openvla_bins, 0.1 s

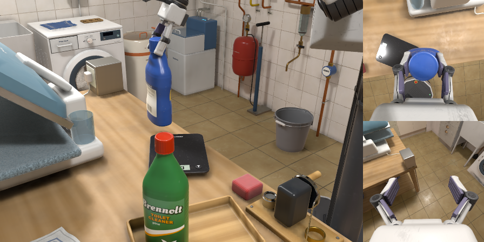R 92 -628 1553, -88 46 11, -13 -46 88, 96. L -76 -216 1075, -44 87 23, -40 -41 82, 48. Camera 589, 0 -89 -45

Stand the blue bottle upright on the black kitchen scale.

127 128 128 128 128 128 255 136 137 113 128 122 124 111
